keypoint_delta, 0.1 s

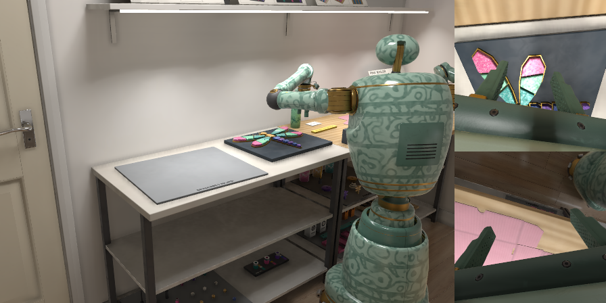R 1059 485 2031, 0 100 0, -38 0 -93, 110. L 395 502 2086, 0 100 0, 34 0 -94, 63. Base. Camera 638, 0 32 95, 100 0 0

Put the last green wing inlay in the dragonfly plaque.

done
